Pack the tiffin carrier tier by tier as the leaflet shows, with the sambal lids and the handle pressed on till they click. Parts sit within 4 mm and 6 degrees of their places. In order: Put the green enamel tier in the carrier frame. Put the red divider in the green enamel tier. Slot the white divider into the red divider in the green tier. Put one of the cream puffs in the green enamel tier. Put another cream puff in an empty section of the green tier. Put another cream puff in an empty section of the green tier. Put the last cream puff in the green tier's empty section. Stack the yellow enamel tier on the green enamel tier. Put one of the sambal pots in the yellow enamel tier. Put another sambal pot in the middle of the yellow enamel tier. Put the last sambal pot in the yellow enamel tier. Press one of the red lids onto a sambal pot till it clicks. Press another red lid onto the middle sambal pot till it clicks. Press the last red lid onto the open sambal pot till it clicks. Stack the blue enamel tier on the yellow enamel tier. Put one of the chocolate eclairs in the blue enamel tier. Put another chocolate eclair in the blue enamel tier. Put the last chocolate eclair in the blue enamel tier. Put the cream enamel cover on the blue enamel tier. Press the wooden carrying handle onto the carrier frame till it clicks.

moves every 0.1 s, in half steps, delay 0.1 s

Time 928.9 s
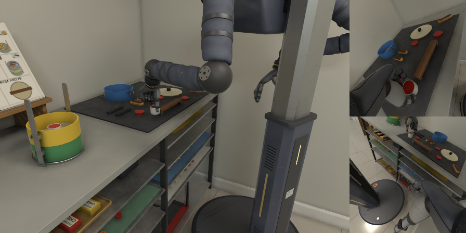C522 R615594533515592464403521513096t515488623i521606624m504606625r487607622l472604602e690519503 L479596510509599504539500408023t515481624i515429625m507456568r491460561l479461555e528542421

L500470500t501492499m500500497r500499498l500499498
L500480500e502502501
hold
Lm500499499r499499499l500499499
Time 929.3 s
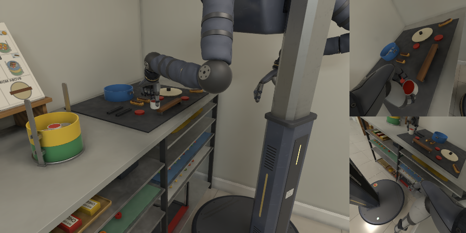C522 R615594533515592464403521513096t515488623i521606624m504606625r487607622l472604602e690519503 L479590510509599504539500408023t515481624i515429625m507456565r491459558l479460553e528541420

hold
hold
L497484491500498500500
L491470477500494500500
L484466451500486500500
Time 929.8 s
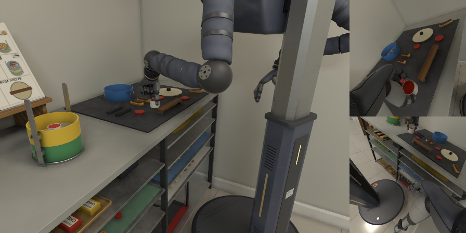C522 R615594533515592464403521513096t515488623i521606624m504606625r487607622l472604602e690519503 L478588509509599504540500409024t515481624i515429625m507455564r490459558l478459552e528541420

L477466428501480498500
L472468408500476500500
L466472397500474500500
L464478393500472500500e546458458
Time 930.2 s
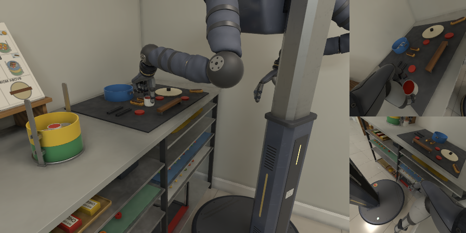C522 R615594533515592464403521513096t515488623i521606624m504606625r487607622l472604602e690519503 L472580490509599506556500417024t515481624i515429625m507455564r490459558l478459552e535532408

L461480394500470500500
L454480399500468500500
L443480404498468499500
L428480416498466499500
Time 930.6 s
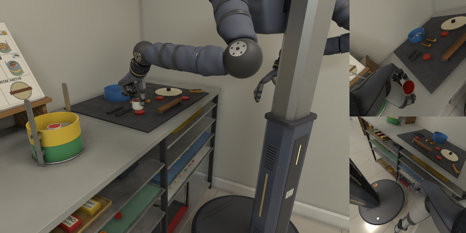C522 R615594533515592464403521513096t515488623i521606624m504606625r487607622l472604602e690519503 L462576468507599509574500432024t515481624i515429625m507455564r490459558l478459552e541525402

L416478427499466502500
L405478444499466502500
L397478460498466499500
L391480477498468499500
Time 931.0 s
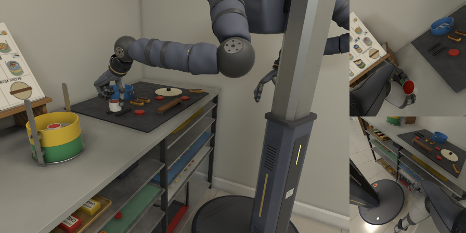C522 R615593533515592464403521513096t515488623i521606624m504606625r487607622l472604602e690519503 L442571455505599510588500453024t515481624i515429625m507455564r490459558l478459552e532526403

L388482489499470502500
L388486497499470502500
L388494499499470502500
L391514503499472502500
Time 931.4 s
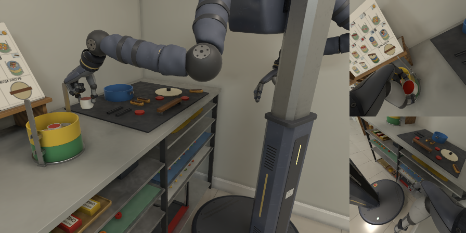C522 R615593533515592464403521513096t515488623i521606624m504606625r487607622l472604602e690519503 L421568453503599511596500471024t515481624i515429625m507455564r490459558l478459552e518529407

L399534501499474502500
L425554502497480501500
L456566502497488501500
L480558501499494502500
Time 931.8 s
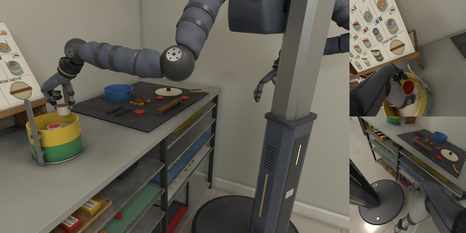C522 R614593533515592464403521513096t515488623i521606624m504606625r487607622l472604602e690519503 L401579453502599511599499488024t515481624i515429625m507455564r490459558l478459552e500532418

L494540501
L502520501
hold
hold
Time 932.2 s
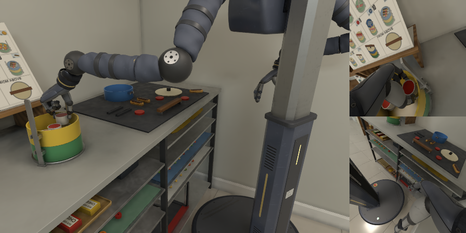C522 R615594533515592464403521513096t515488623i521606624m504606625r487607622l472604602e690519503 L401584453501599511599500489024t515481624i515429625m507455564r490459558l478459552e500534420

hold
hold
L502504501
L502508501
L502510501
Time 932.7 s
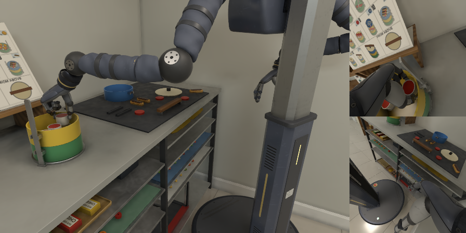C522 R615594533515592464403521513096t515488623i521606624m504606625r487607622l472604602e690519503 L401585454501599511599500489024t515481624i515429625m507455564r490459558l478459552e501534421

L500510500
L500510500
L499508502
L499508502
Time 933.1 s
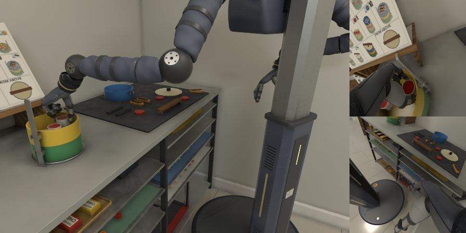C522 R615593533515592464403521513096t515488623i521606624m504606625r487607622l472604602e690519503 L401587454501599511599500489024t515481624i515429625m507455564r490459558l478459552e501534421

L500508500
L501508498
L500508500
L502506501
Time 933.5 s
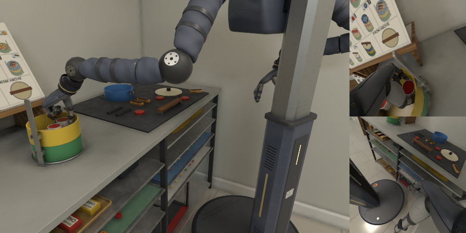C522 R615593533515592464403521513096t515488623i521606624m504606625r487607622l472604602e690519503 L401589454501599511599500489024t515481624i515429625m507455564r490459558l478459552e500535422

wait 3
Lt500496500i500504500
Lt500501500i500501500
Lt500501500i500499500
Lt500503500i500497500
Lt500504500i500496500
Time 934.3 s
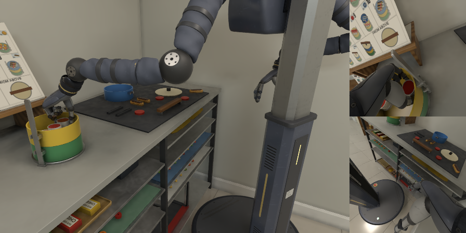C522 R615594533515592464403521513096t515488623i521606624m504606625r487607622l472604602e690519503 L401589454501599511599500489026t515483624i515427626m507455564r490459558l478459552e501535422

Lt500503500
Lt500501500i500497500m500501504r500500502l500501502
Lt500499500m500500506r500500504l500501504
Lm500500506r500501503l500501503
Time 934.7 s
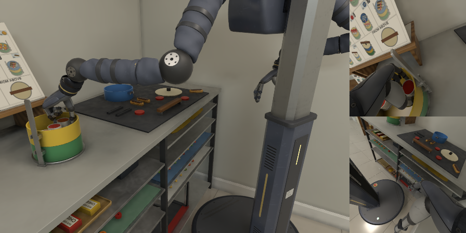C522 R615593533515592464403521513096t515488623i521606624m504606625r487607622l472604602e690519503 L401589454501599511599500489031t515485624i515423626m507456568r490459560l478460554e501535422

Lm500500505r500500502
Lm500501504r500500502l501500502
hold
Lr500500502
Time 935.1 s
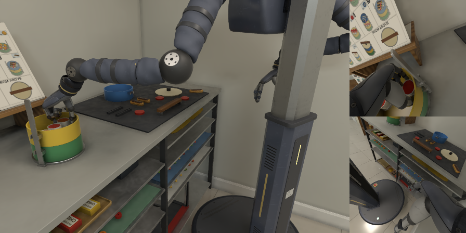C522 R615593533515592464403521513096t515488623i521606624m504606625r487607622l472604602e690519503 L401589454501599511599500489030t515484624i515422626m507457574r490459563l479460557e501535422

Lr500500502l500500502
Lr500500502
Lr500500502
hold
L500490500r500501501l501501501
L500474500
L501450503
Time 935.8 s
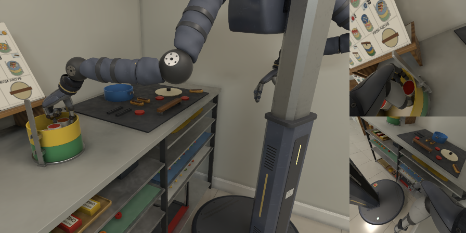C522 R615593533515592464403521513096t515488623i521606624m504606625r487607622l472604602e690519503 L401587454501599511599500489030t515484624i515422626m507457574r490460566l479461560e501534421

L501426506
L505408515497502501500t500505500i500494500
L509400530494502501500
L517412554493504500500
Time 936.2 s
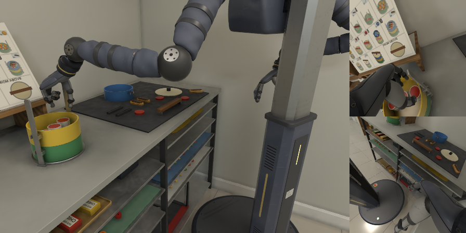C522 R615593533515592464403521513096t515488623i521606624m504606625r487607622l472604602e690519503 L401571456500600509599501489034t515487624i515419626m507457574r490460566l479461560e500532419

L523436579490506501500
L530472598487506501500
L534504603486506500500
L539528602486508500500
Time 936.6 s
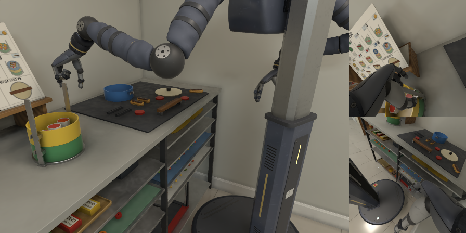C522 R615594533515592464403521513096t515488623i521606624m504606625r487607622l472604602e690519503 L408561476500600500599500484037t515489624i515417626m507457574r490460566l479461560e494531423

L546538599486508503500
L555544592486508503500
L562544588486508503500
L571544582486506503500
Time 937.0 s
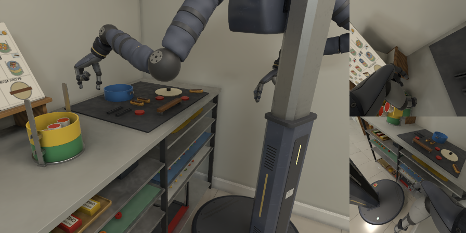C522 R615593533515592464403521513096t515488623i521606624m504606625r487607622l472604602e690519503 L419570495497599489598500479037t515489624i515417626m507457574r490460566l479461560e493537432

L576542578486506503500
L579542573486508503500e518526542
L581544569486508503500e519526544
L584544566486508503500e526528545
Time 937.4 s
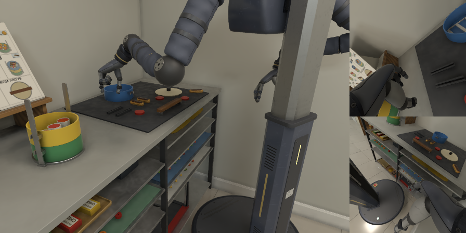C522 R615593533515592464403521513096t515488623i521606624m504606625r487607622l472604602e690519503 L433578509494598480597501474037t515489624i515417626m507457574r490460566l479461560e496541440

L586542563486506503500e531528548
L580538557489506502500
L571534548491506503500
L558528535492504502500
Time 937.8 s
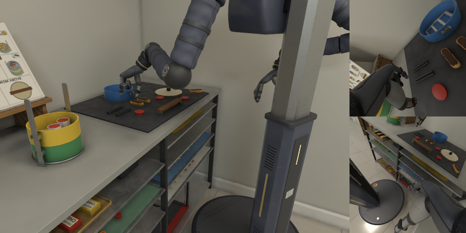C522 R615594533515592464403521513096t515488623i521606624m504606625r487607622l472604602e690519503 L452587523490595470595501469037t515489624i515417626m507457574r490460566l479461560e504548452

L541520524494504501500
L524512515497502501500
L510504507
hold
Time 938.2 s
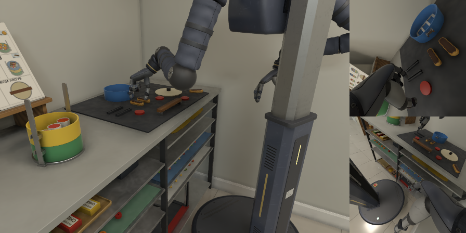C522 R615594533515592464403521513096t515488623i521606624m504606625r487607622l472604602e690519503 L458590526489594468595501468037t515489624i515417626m507457574r490460566l479461560e507550455

hold
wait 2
L499514497
L499528497
L499544497498500499500
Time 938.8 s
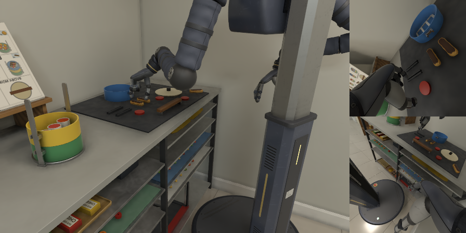C522 R615594533515592464403521513096t515488623i521606624m504606625r487607622l472604602e690519503 L458591526489594468595501468037t515489624i515417626m507457574r490460566l479461560e507550455

L498554499
L500556500
L500550500
L501538498
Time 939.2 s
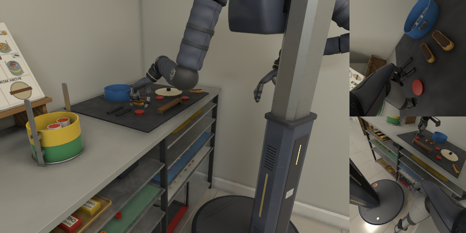C522 R615594533515592464403521513096t515488623i521606624m504606625r487607622l472604602e690519503 L458602526489594467595500468038t515489624i515417626m507457574r490460566l479461560e508550456

L500526500e497498501
hold
L500504500
hold
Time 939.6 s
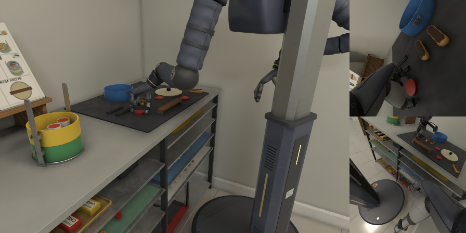C522 R615593533515592464403521513096t515488623i521606624m504606625r487607622l472604602e690519503 L458607526489594467595500468037t515489624i515417626m507457574r490460566l479461560e509550456

L500502500t500494500i500504500
hold
hold
Lt501496500i501505500
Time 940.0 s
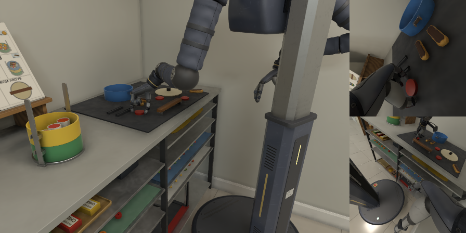C522 R615594533515592464403521513096t515488623i521606624m504606625r487607622l472604602e690519503 L458608526489594467595500468033t514486624i514419626m507457574r490460566l479461560e509550456

Lt501496500
Li501505500
Lt500496500i500505500
Li500506500
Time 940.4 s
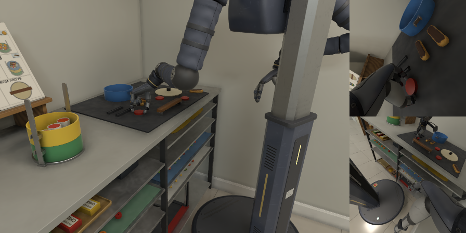C522 R615594533515592464403521513096t515488623i521606624m504606625r487607622l472604602e690519503 L458607526489594467595500468027t514482625i514423626m507457574r490460566l479461560e509550456

Lt501499500i501502500
Lt501495499i501506499m500500499r500500499l500499499
Lt501490498i501510498m500500497r500500497l500500497
Lt501488498i501512498l501500497
L501496498m500500497r500500497l501499497
L501482498t502488498i502512498m500500497r500500497l501499497
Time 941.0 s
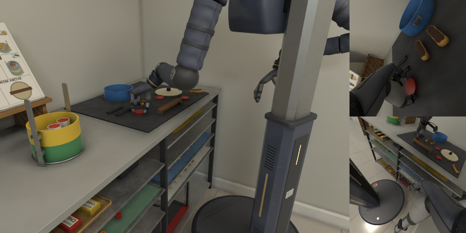C522 R615594533515592464403521513096t515488623i521606624m504606625r487607622l472604602e690519503 L458607526489594467595500468025t514481624i514424625m507457571r490460563l479461556e509550456

L498464499t501488498m500500497r500500497
L500450500m500500497r500500497l500500498
L500444500
L500446500m500500497r500499497l500500498
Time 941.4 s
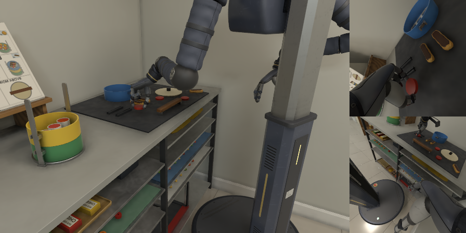C522 R615593533515592464403521513096t515488623i521606624m504606625r487607622l472604602e690519503 L458598526489594467595500468025t515481624i515425625m507457567r490460559l479460554e508550455

L499456502
L499468502
L500480500m500499498r500499499l500499499
hold
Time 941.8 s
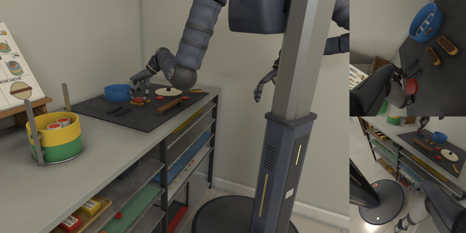C522 R615594533515592464403521513096t515488623i521606624m504606625r487607622l472604602e690519503 L458590526489594467595500468025t515481624i515425625m507456564r490459557l479460552e507549455

hold
Lm500499499r499499499l500499499
hold
L500490500
L498474499
L498452496
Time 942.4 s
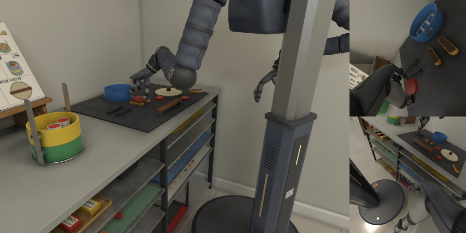C522 R615593533515592464403521513096t515488623i521606624m504606625r487607622l472604602e690519503 L458589526489594467595500468026t515481624i515425625m507455563r490458556l478458551e506549455

L498432489e480492494
L493418474e474490485
L488412456e474486474
L484420437500500500500e479484455
